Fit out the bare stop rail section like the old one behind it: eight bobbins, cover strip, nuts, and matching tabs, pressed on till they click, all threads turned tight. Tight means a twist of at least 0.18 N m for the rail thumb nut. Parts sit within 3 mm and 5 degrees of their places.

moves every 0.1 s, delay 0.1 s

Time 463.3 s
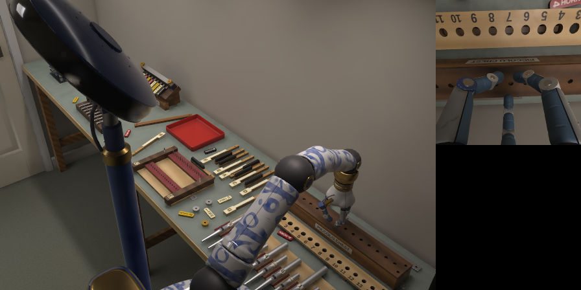C534 R596758521499600502491498600032t500483647i515509646m468519646e542666467

R551503486
R548503487500499499500
R538503490
R526502493
R513500497499500498500
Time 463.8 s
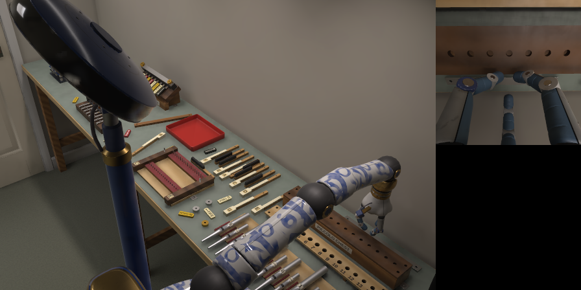C534 R622760513499600500489499599032t500483647i515509646m468519646e556688466

hold
hold
R500500500
hold
B505499500
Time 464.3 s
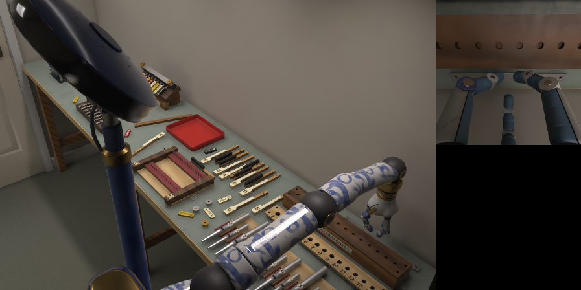C534 R625760512500600500489501599032t500483647i515509646m468519646e558694466

R500499500 B512499500
B516499500
B512499500
hold
hold
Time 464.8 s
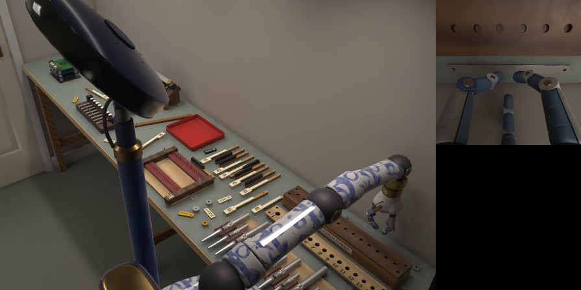C534 R630761515500600499489501599032t500483647i515509646m468519646e563694469

hold
hold
hold
hold
R500507500
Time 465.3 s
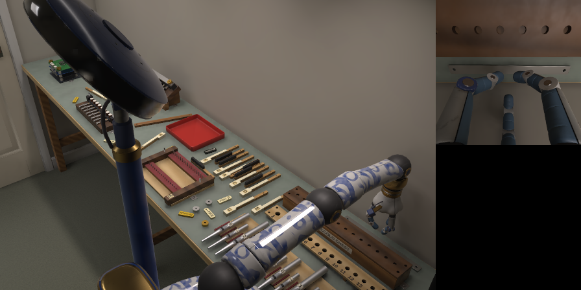C534 R630760514500600500489500599032t500483647i515509646m468519646e563694469

R501515501
R502518501
R501519501
R501518501501500500500
R501517501
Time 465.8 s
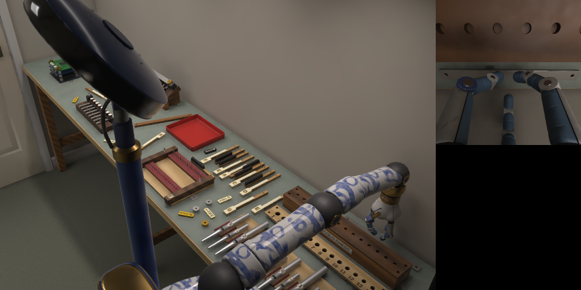C534 R630769515500600500489500599032t500483647i515509646m468519646e563698469

R501514500
R500512500
R500507500
R500502500
hold
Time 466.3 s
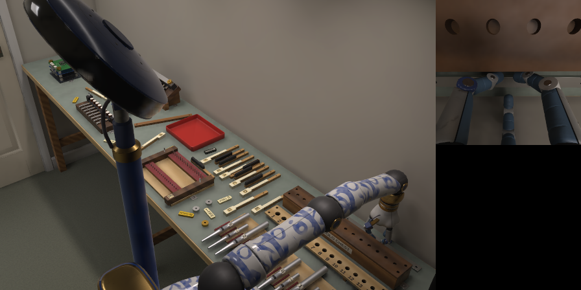C534 R630775515500600500489500599032t500483647i515509646m468519646e564701469

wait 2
R500502500
R501504501499501500500
R501505501
R500505500
R500504499
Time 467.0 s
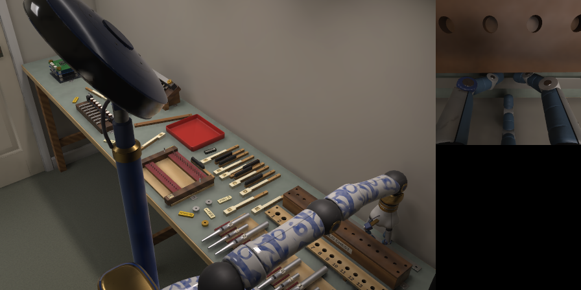C534 R631777515500600499489501599032t500483647i515509646m468519646e564705470

R500504500
R500504500
R500503500
R500502500
R500502500
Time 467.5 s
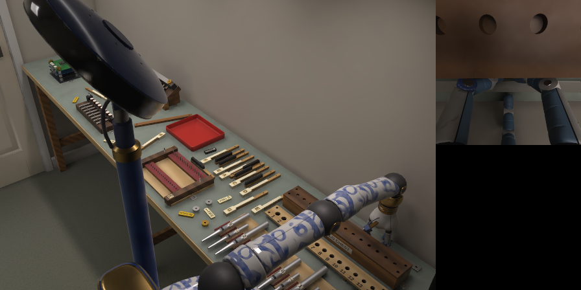C534 R631779515500600499489501599032t500483647i515509646m468519646e564706470

R500501500
R500500500
Rt500499499
hold
Rm499499501
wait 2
Rm506496502
Rt500501501
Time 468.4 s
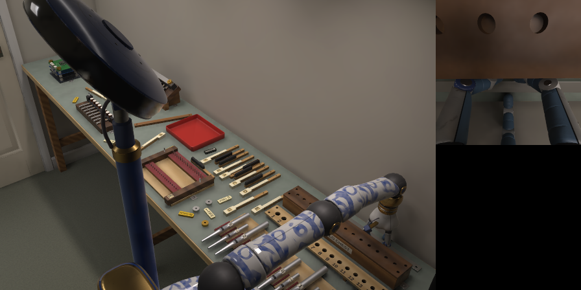C534 R631779515500600500489500599032t500482646i515509646m468518647e564706470

R500500499500500501500
hold
R499502499
hold
hold
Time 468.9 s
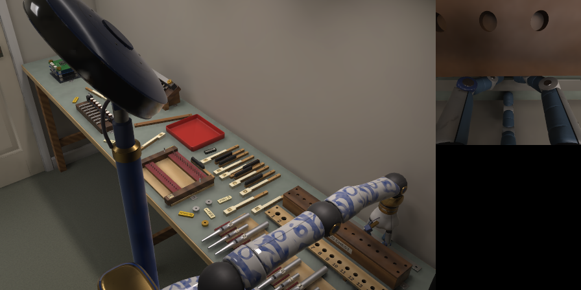C534 R631778516500600500489500599030t500483647i515509646m471517649e564707470

Rm504498500
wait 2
R499502499500500499500
R498502499501500498500
R498502499501500499500
hold
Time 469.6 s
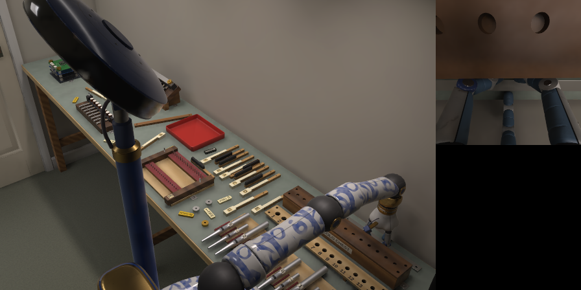C534 R631779515502600501489499599029t500483647i515509646m472516649e564701469

hold
hold
Rm511493498
Rm509494500
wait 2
Rt500500499
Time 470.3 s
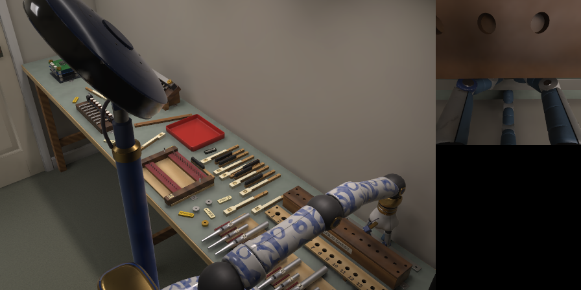C534 R631778516503600502489498599026t500483647i515508646m476514650e564700469

Ri499501501
Rt500500498
Rt500501499i497501501
Ri497501500
Rt500500501i497501499
Ri497501498
Ri498502497
Rt500494501i502504498m500500501
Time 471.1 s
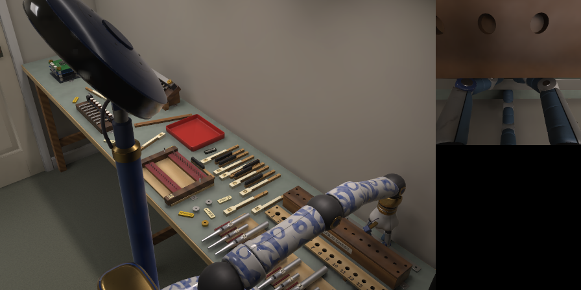C534 R631778516503600502489498599025t500483646i514508647m476513650e564700469

Rt500491501i506505499m496502500
Rt500489501i508506501m491505500
Rt500498500i507504503m490506500
Rt500503500i501499503m488507501
Rt500506499i497497501m485508501
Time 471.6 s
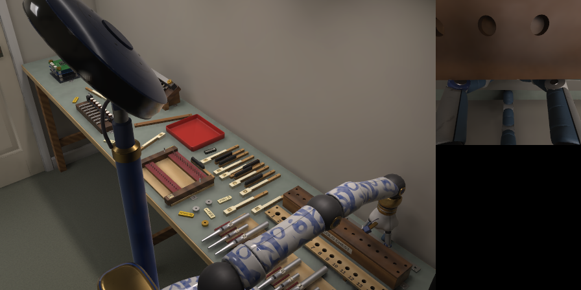C534 R631779515503600502489499599040t500474647i522514647m473515649e564700469

Ri496496500m486507502
Ri495496499m491504502
Ri498498499m499500502
Rm505497502
Rm507496502
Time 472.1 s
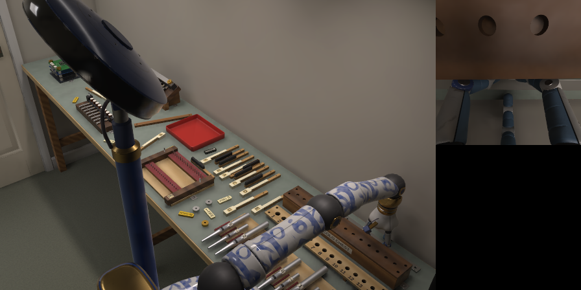C534 R631778515503600502489498599037t500479646i517510647m466519651e564700469

Rm508495501
Rm512493499
Rm513493497
Ri500501501m511494497
R499503498500499501500i500502501m507496497
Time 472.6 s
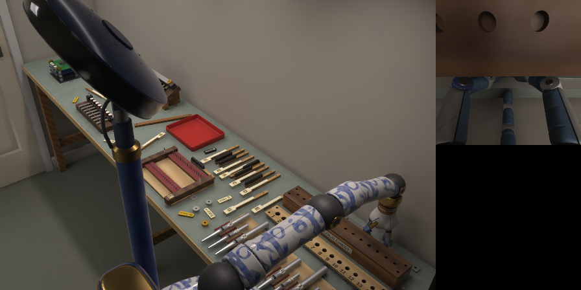C534 R631778516503600502489498599032t500479646i518509647m473515652e564699469

R499503499m502499498
R500502500m498501498
R500501501500500500500i500499500m494503499
R501501501m490505500
Ri500499499m493503501
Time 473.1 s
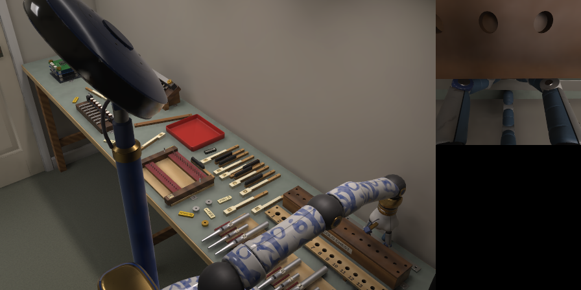C534 R631779516503600503489497599033t500479646i518510648m473516649e564699469

R500502501t500500501m499501502
R500502500i499499499m503499502
R500503500500500500500i499500500m506497502
R500501500i500501501m507497502
Rt500500499m507497501
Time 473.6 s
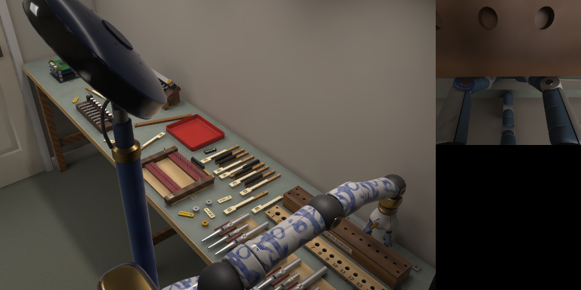C534 R632778516504600504489497599034t500479647i517510647m470517651e564699469

Rm507497500
Rm507497498
Rm504499498
R498502499m500501498
Rm497503498
R498500499m495503498
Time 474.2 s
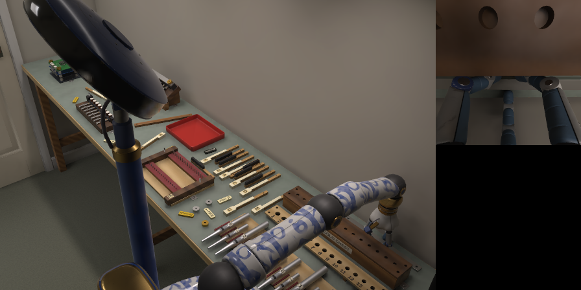C534 R632778516504600503489497599033t500479646i518511648m472516651e564699469

R498498499500500500500
Rm497501499
R499498499i500500499m500500499
R500499500
Rm501499498
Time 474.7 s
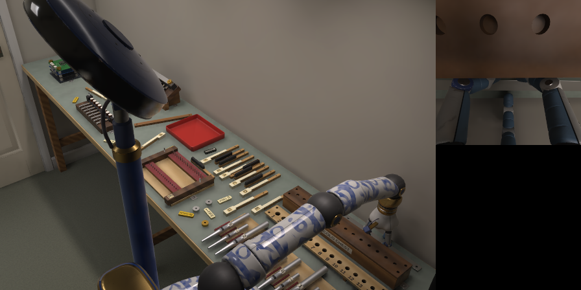C534 R631778516504600503489497599036t500479646i518510647m469518648e563697469

hold
Rm500500499
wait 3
R501501501500501500500
R502503501500502499500
hold
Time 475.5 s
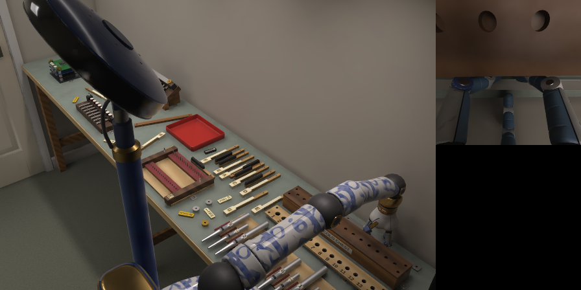C534 R632778516504600503490497599035t500479646i518510647m470518647e564698469

R501501500
hold
R500502500
Ri501500500
R500500500
Rt500500501i502501501
Ri503501501
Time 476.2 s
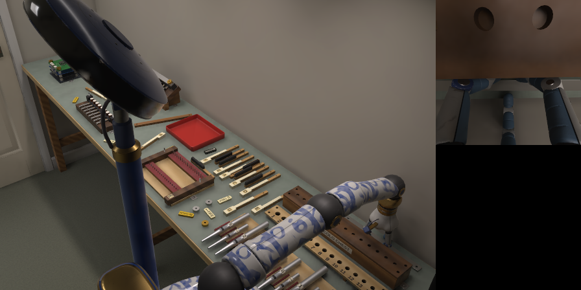C534 R632779516505600503491497600035t500479647i518510646m470518647e564699469

hold
Ri503501501
hold
Ri501500501m507496500
Rt500499500i500500501m507496501
Ri499500501m508496501
Ri499500500m508495500
Ri499500500m509495499
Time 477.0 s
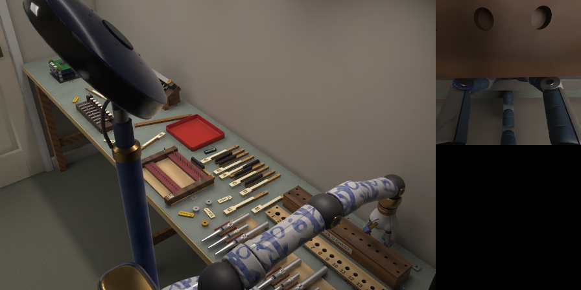C534 R632779516504600503491497600031t500479647i519510647m476514648e564699469

Rt500501500i498500499m510494498
Rt500501499i498501498m511494496
Rt500502499i497501498m513493495
Rt500503499i496502498m514492494
Rt500504499
Rt500505498i494503499
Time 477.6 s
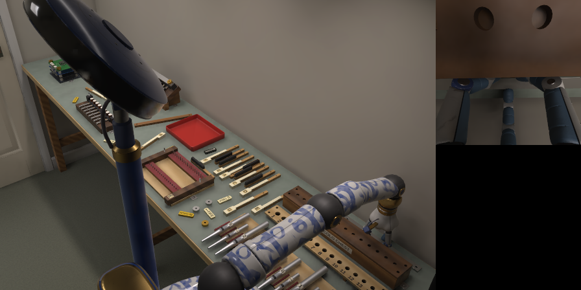C534 R632779516505600503491497600029t500478647i519510646m480512648e564698469

Rt500506498i493504500
hold
hold
R500500500
R500499500
R500499500
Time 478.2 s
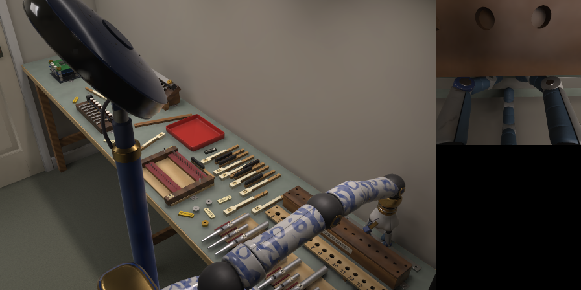C534 R632778516505600503490497600024t500482646i518511647m483510647e564698469

R500499500t500495502i500499499m501499500
R500497500t500492502i500498498m501498499
R500496500t500489503m502498499
R500495499t500497501m502498499
R500495499t500503499m501500500
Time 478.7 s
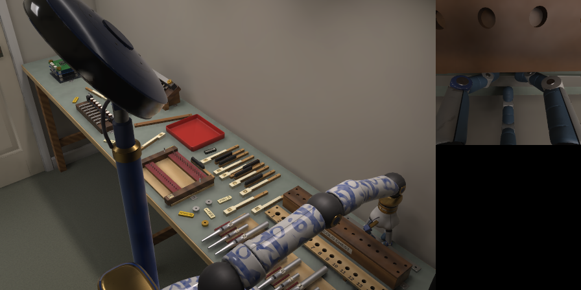C534 R632777516505600503491497600027t500474648i518509646m484509646e563698469

R500497500i500501501m500501500
Rt500504499m499501501
R500499500
hold
R500500500t500508499i493497500m493504499
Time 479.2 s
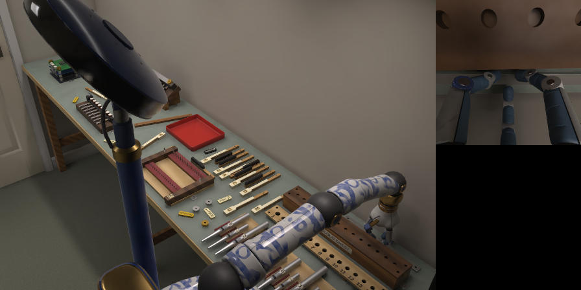C534 R632776516505600503491497600025t500479647i518510646m484509647e563697469

Rt500508500
Rm493504499
Rm491505500
Ri499499500m490506501
hold
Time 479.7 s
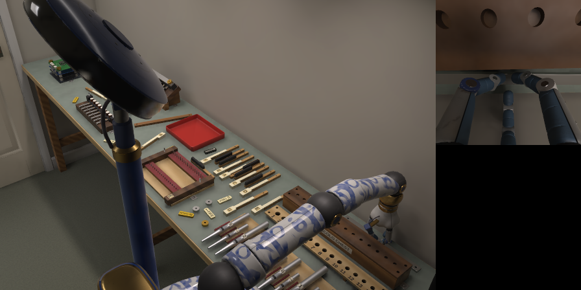C534 R632776516505600503491497600022t500487647i512507646m474515646e563697469

hold
hold
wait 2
R497503499499500501500
R495505499499499502500
R496505499
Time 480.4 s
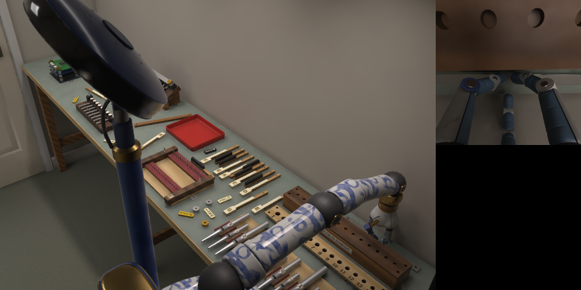C534 R631776516504600503491498600026t500487647i512507646m468518647e563697469

R498504499499500501500
R499503499
R500503500
hold
hold
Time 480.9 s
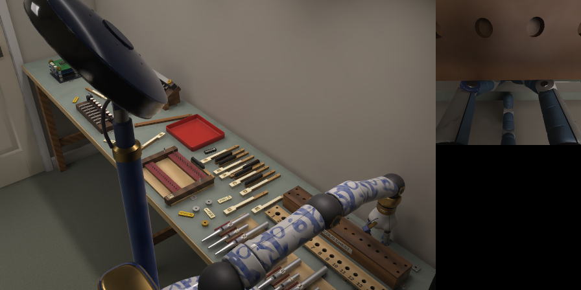C534 R630779516502600501490499599026t500487647i512507646m468518647e563699469

hold
Rm505497501
hold
Rm505497500
Rm506496499
Rm506496499
